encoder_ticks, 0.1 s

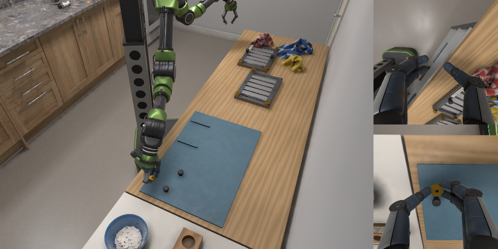R joints 98 33 58 -14 -53 -159, -25 -859 928, 0 0 -100, 41 91 -1, 17, tips 0 -17 144, 12 17 146, -12 17 146. L joints 34 15 97 23 -79 147, 541 474 999, 0 0 -100, 100 -4 0, 30, tips 0 24 145, 12 -23 146, -12 -23 147. Torso joints 737. Base. Camera 71 -1562 1904, 5 72 -69, 100 -7 0
3159,2418,2713,1893,1448,242,17,0,-17,144,12,17,146,-12,17,146,2430,2222,3149,2308,1151,3715,30,0,24,145,12,-23,146,-12,-23,147,737,0,0,2048

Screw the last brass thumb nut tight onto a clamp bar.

3105,2319,2921,1936,1347,178,3,0,-7,140,12,9,143,-12,9,143,2430,2222,3149,2308,1151,3715,30,0,23,145,12,-22,146,-12,-23,147,737,0,0,2048
